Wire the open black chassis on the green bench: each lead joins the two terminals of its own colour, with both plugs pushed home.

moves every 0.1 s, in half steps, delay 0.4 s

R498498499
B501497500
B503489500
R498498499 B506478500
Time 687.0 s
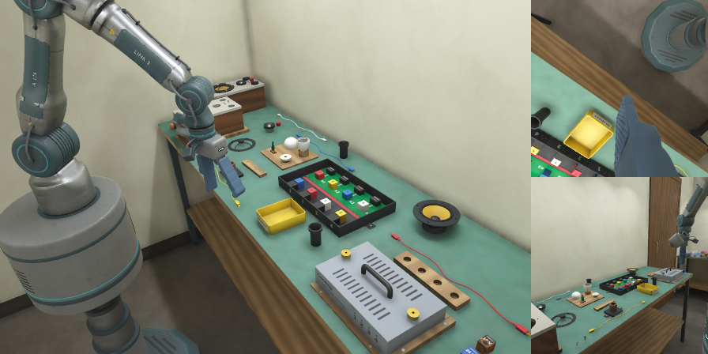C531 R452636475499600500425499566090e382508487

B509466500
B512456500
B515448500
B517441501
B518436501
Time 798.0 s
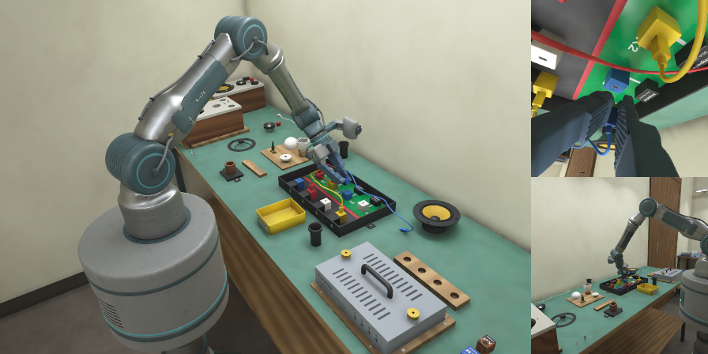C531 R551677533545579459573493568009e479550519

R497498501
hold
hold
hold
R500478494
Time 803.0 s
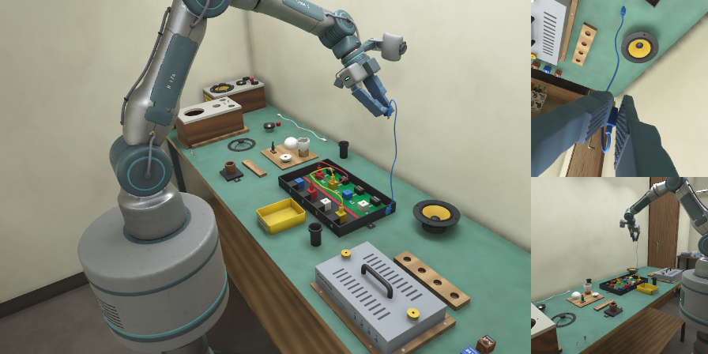C531 R571605499545580460573493568009e464516484

R508496465498470499500
R509494461498466499500
R509494459500464500500
R510494457502462501500
R508496456500460500500
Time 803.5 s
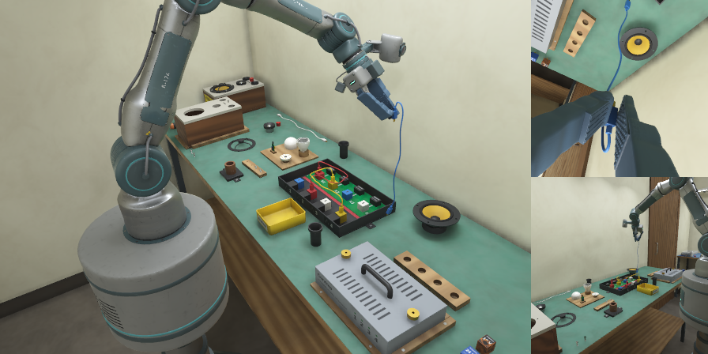C531 R573605492552579468560492579009e461513479

R507494460501462498500
R506496470500470500500
R503494478500478500500
R503496484498482499500
R501496485498484499500
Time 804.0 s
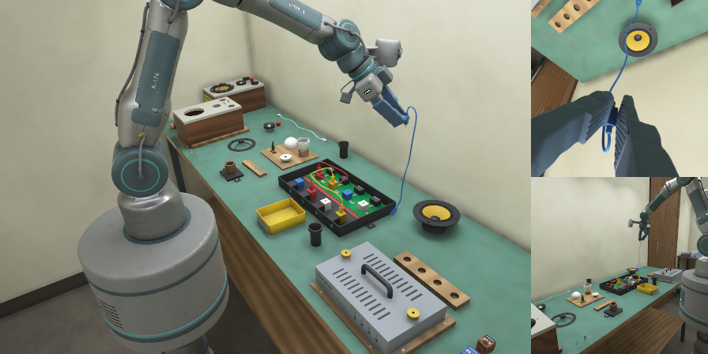C531 R577604482559579487530493595009e456509470

R501496485500486500500
R501496485500486500500
R500496487500486500500
R500496487500486500500
R500496487500486500500
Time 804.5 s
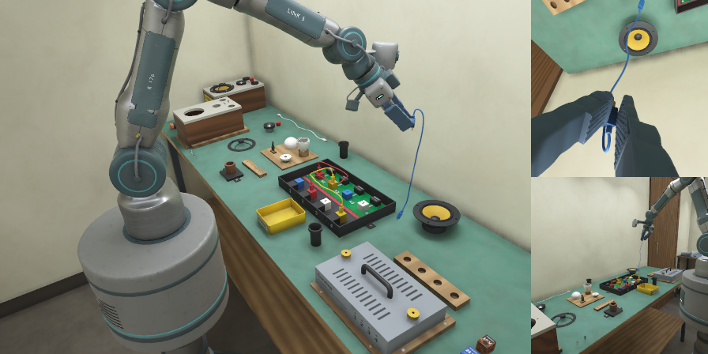C531 R578604477561579498512493599009e455508465

R501496485500486500500
R501496485500486500500
R499496485500486500500
R499498485500486500500
R499498485498486499500
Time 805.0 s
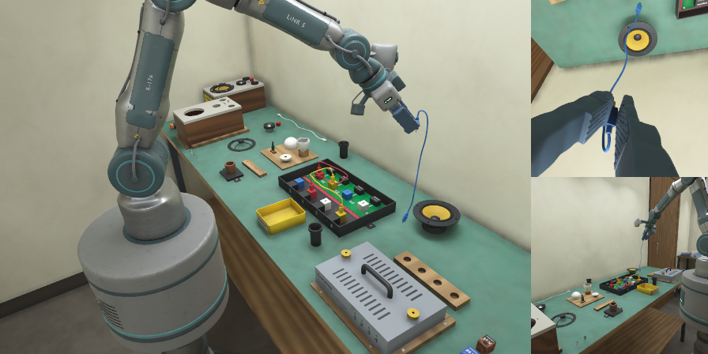C531 R579604473560579506500492600009e455508462

R501498484498484499500
R502496482500480500500
R504498470500472500500
R505500460500466500500
R506506451500462500500
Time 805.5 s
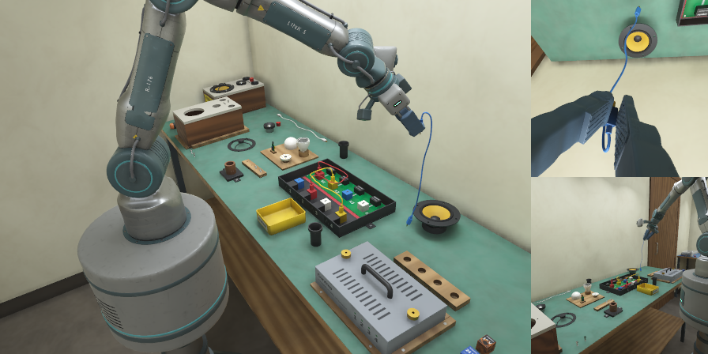C531 R580604469559579514487493599009e456509459

R507510452501462498500
R504516457501466498500
R502520463498470499500
R497522472498472499500
R494526479500476500500
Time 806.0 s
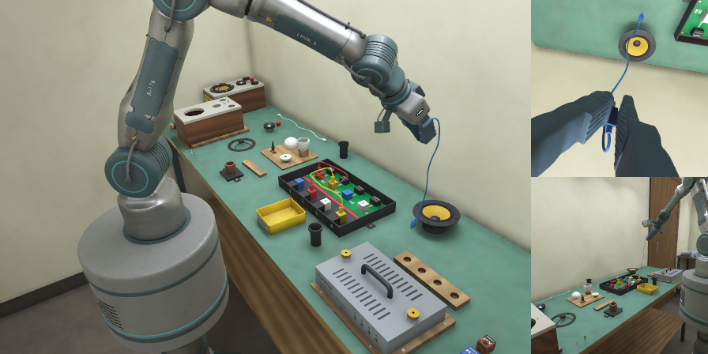C531 R582605460553579530461492592009e461511453

R491530489500482500500
R487532500500488500500
R482534515498494499500
R479534527
R476532541499500502500
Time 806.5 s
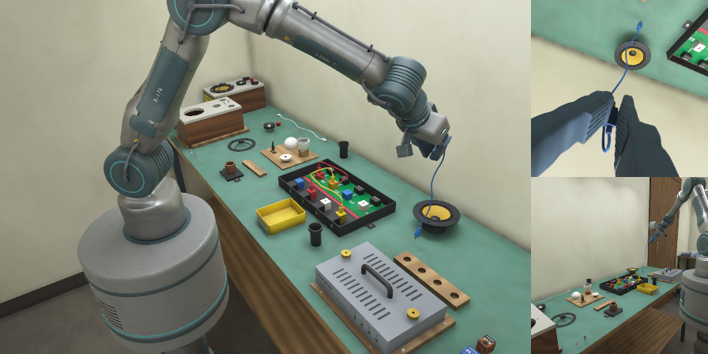C531 R583611452544579542439492579009e470517446

R474530546501502504500
R473532550501504509500
R472532552503506511500
R474532553501508515500
R472532552501512517500
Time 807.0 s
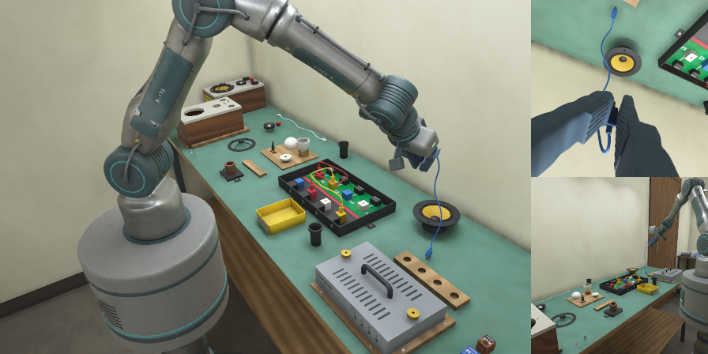C531 R579620459542580544436492576009e472518446

R473530550499516521500
R473530550500520525500
R478530547498524531500
R479530544496526532500
R480528540492530529500
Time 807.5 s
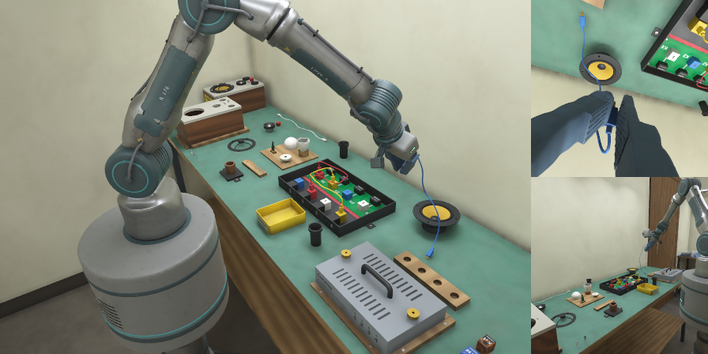C531 R572630472535584541444484581009e473518452

R481526538489532526500
R482524536486534523500
R484524535485536520500
R484524535482538517500
R482524534481538513500
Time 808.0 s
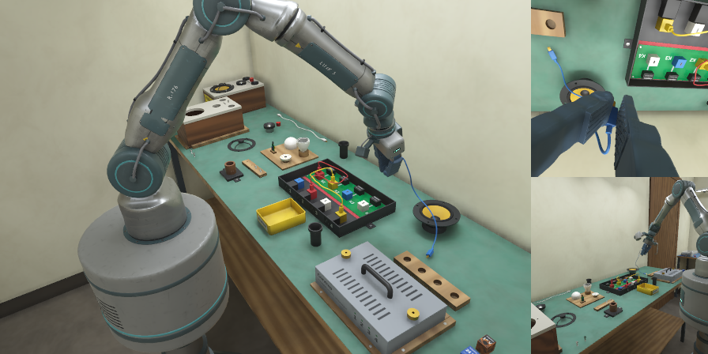C531 R567638483520593530470477592009e476521460

R483522532479538508500
R485520533478538503500
R485522533479538499500
R485522533478540495500
R486522531480538491500
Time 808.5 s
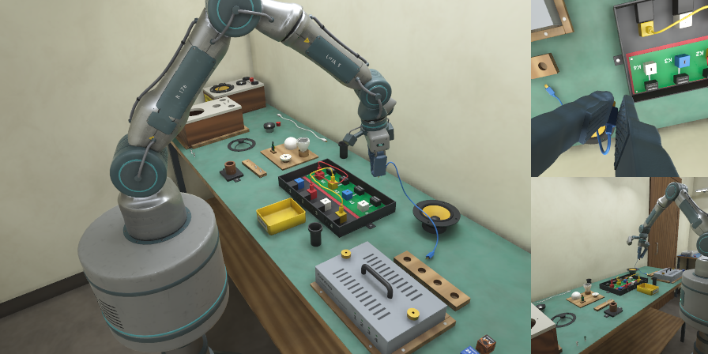C531 R563645492512599510504490599009e480524470

R487522534478538489500
R487522534480536483500
R489520534484532480500
R489512522490520486500
hold
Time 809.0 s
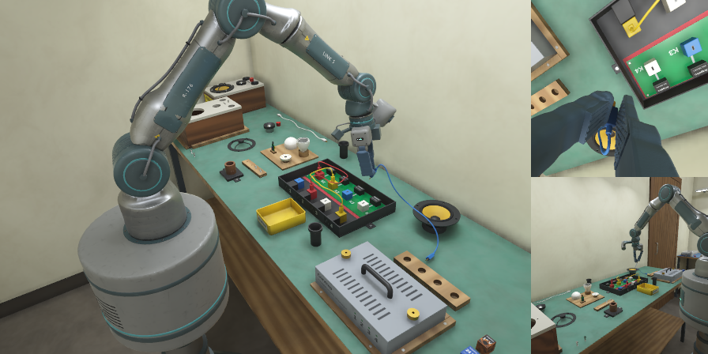C531 R560651500514598486537508593009e481528482

hold
hold
hold
R494508517493514489500
R489518532489526477500
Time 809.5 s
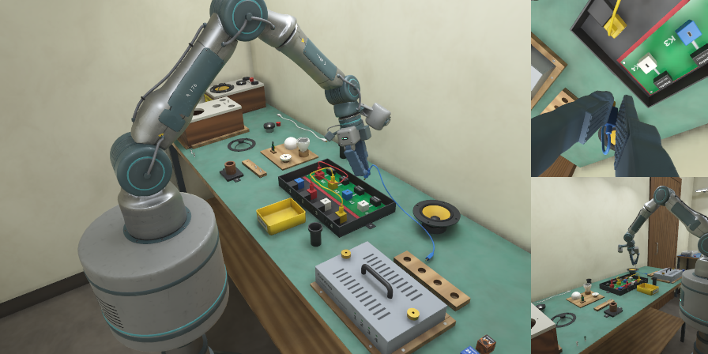C531 R559655506520594473554512583009e481531491

R486526544487528468500
R486524544492526466500
R485526546495524465500
R486528550499520464500
R482536555499510472500
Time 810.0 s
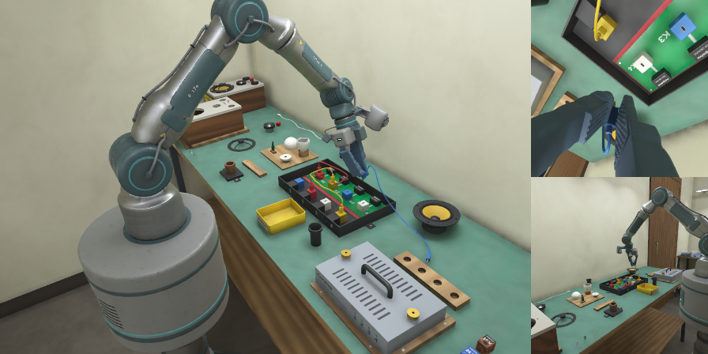C531 R558658510526590466565510576009e481533495

R480538561499500485500
R480542561499494496500
R481542553500492500500
R484538535
R490530518
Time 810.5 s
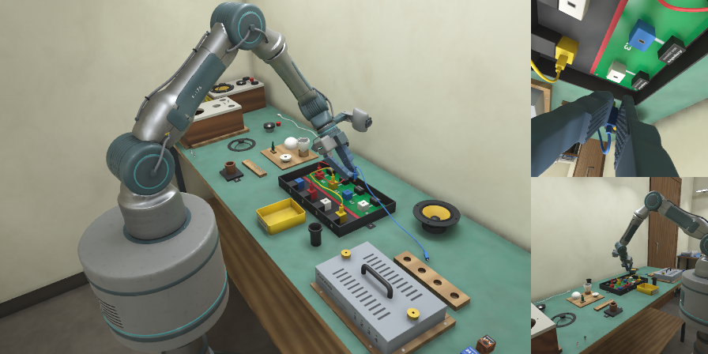C531 R554666523543579458576493565009e478541509

R496518507
hold
R498498499
hold
hold
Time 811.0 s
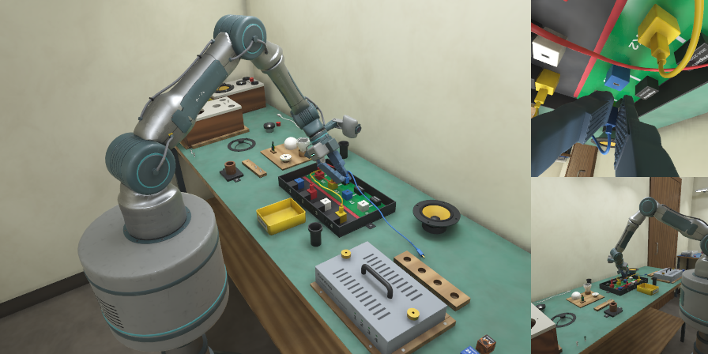C531 R551676533546579459573493568009e478549519

hold
hold
R501498498
hold
hold
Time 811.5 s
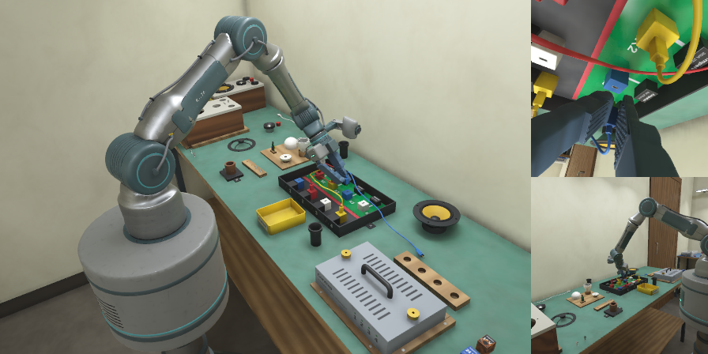C531 R551677533546579459573493568009e478550519

hold
hold
hold
hold
hold
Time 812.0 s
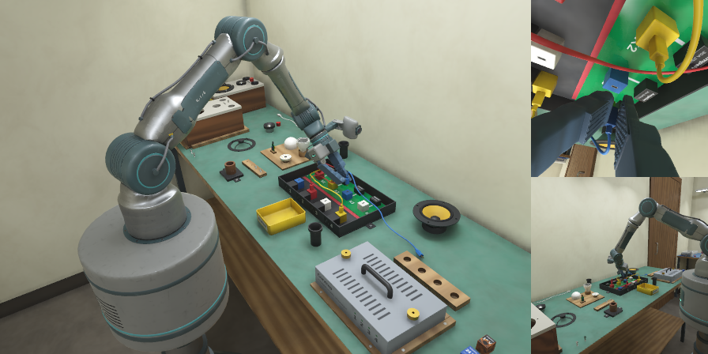C531 R551677533545579459573493568009e479550519

hold
hold
hold
hold
hold
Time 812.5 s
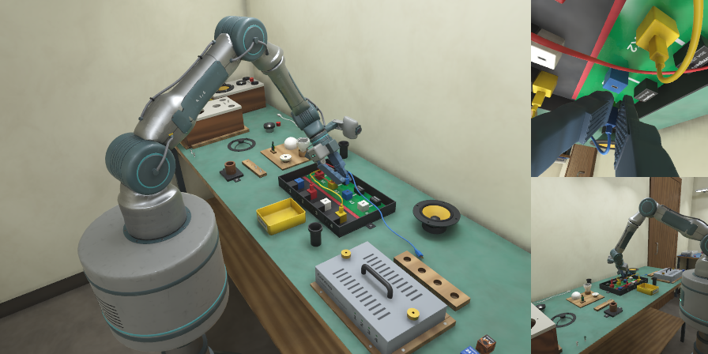C531 R551677533546579459573493568009e479550519

hold
hold
hold
hold
hold
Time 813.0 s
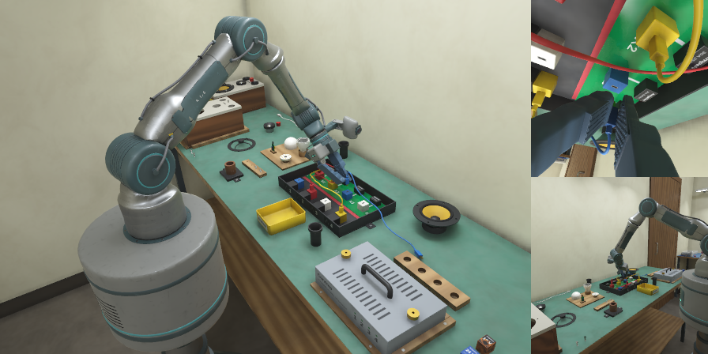C531 R551677533546579459573493568009e479550519

hold
hold
hold
hold
R499506497
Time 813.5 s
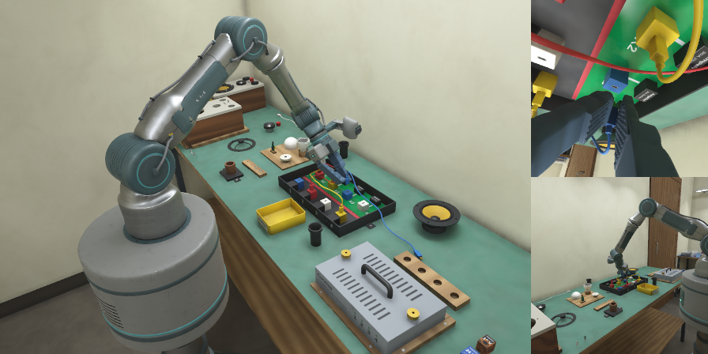C531 R551677533546579459573493568009e479550519

R497516497
R497520495
R499516497499500502500
R499512497
R498510499
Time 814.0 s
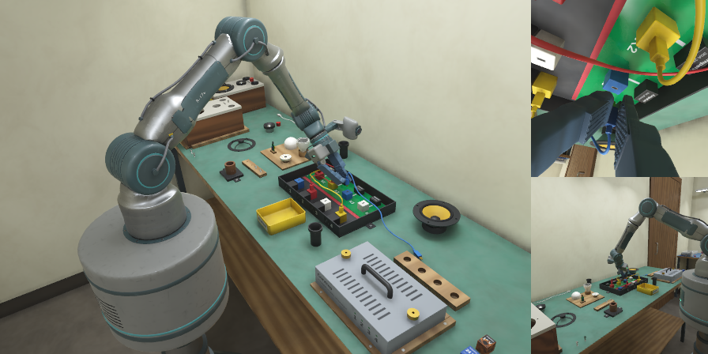C531 R551678533545579459573493568009e479550519

R498508499
R498506499
hold
hold
hold
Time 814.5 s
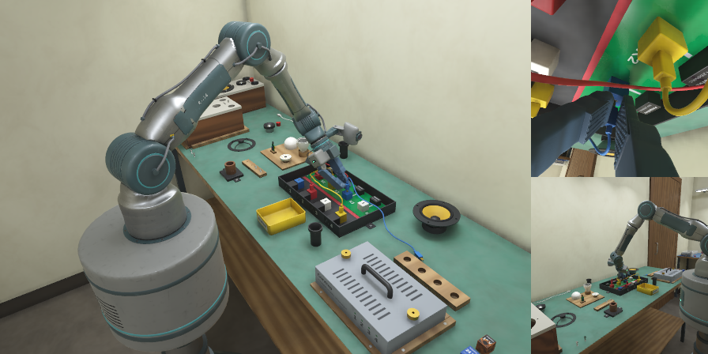C531 R551682532545579459574494567009e480554520

R497510497
R499516496
R499516496
hold
hold
R499514496502512501500
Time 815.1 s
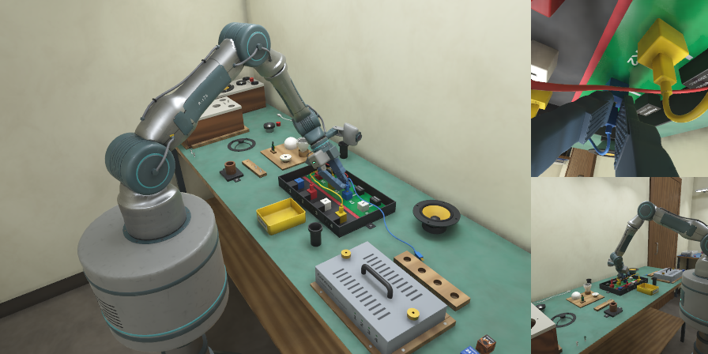C531 R551683532545579458573494568009e481554520

R500516494502522501500
R500518494502518501500
R500516494504506501500
R500516494504490501500
R497516495503478503500
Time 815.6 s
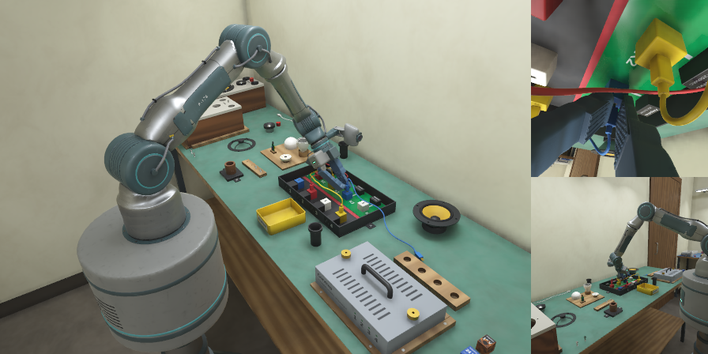C531 R551683532543579456577494564009e481556521

R498516493501472503500
R498516493502472501500
R500516494501482503500
R500516494501496503500
R502516494501512503500
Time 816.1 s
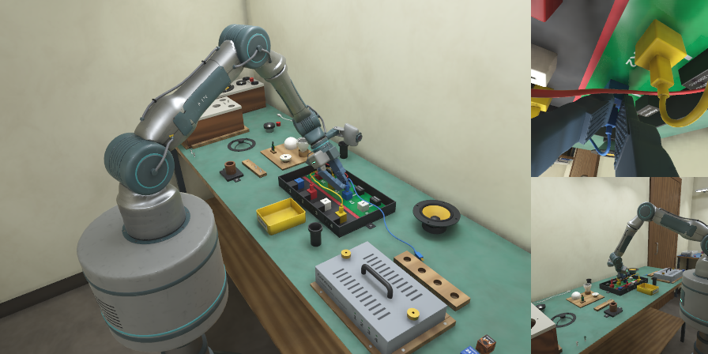C531 R551683533546579458573493568008e481556521

R502516494503520503500
R503516492503516503500
hold
hold
R499506496
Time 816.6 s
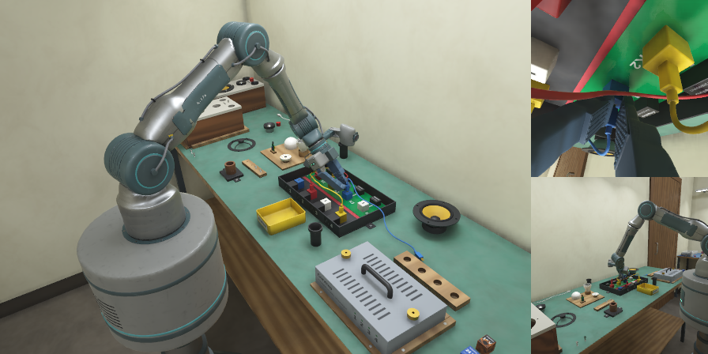C531 R551683533548578460570494571008e480554520

R499498497504500501511
hold
R499496497504500501500
hold
R499496497501502503500
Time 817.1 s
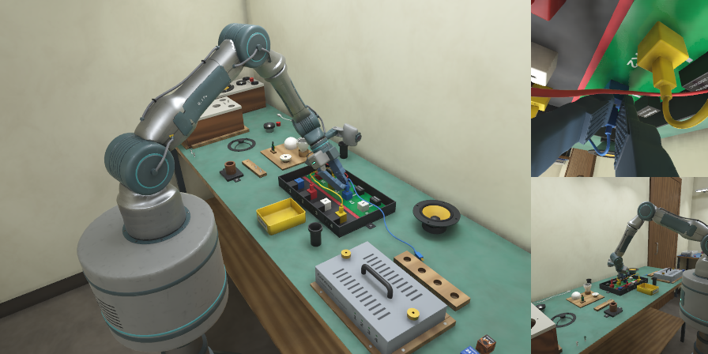C531 R551683533545579459573494568008e481555521

R501494498510506509500
R503490499518512516500
R503488497527516521500
R502490494531518527500
R503492492533518528500
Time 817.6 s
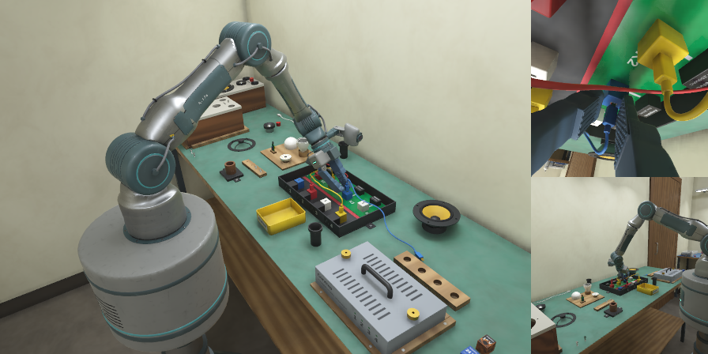C531 R551683532543581460574494567019e481554520

R504492495533518528500
R502496494529518526500
R502496494527516521497
R496498494516508514500
R491496495507502504481
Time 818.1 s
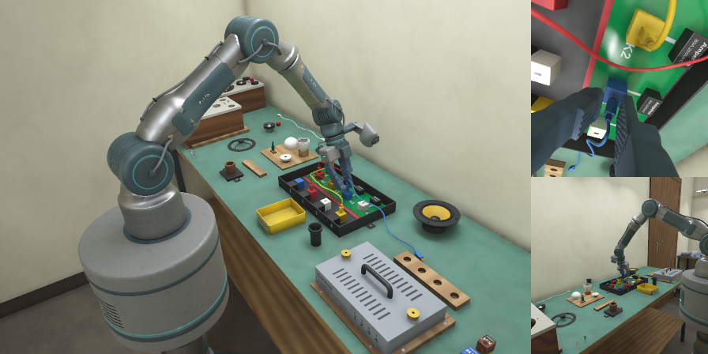C531 R552681532519595477584496554019e486549510

hold
hold
hold
R494498500
R494506498
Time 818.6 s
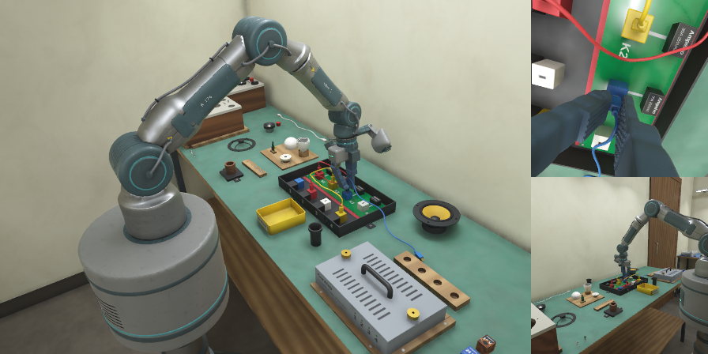C531 R552681530505599491589500546011e490549502

R494514498
R494518498505500504500
R495524496508500507500
R495528496510500508500
R495530496507500504500
R492532497496502499500
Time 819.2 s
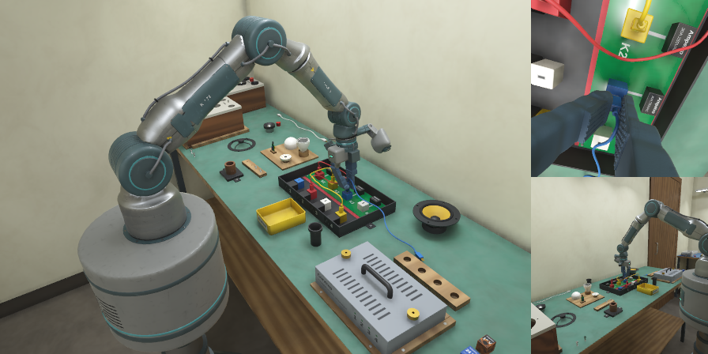C531 R552681530505599491589499546010e490549502

R492532499484502492500
R492532499477500488500
R491532501477500488500
R492530499489500494500
R494534498503502503500
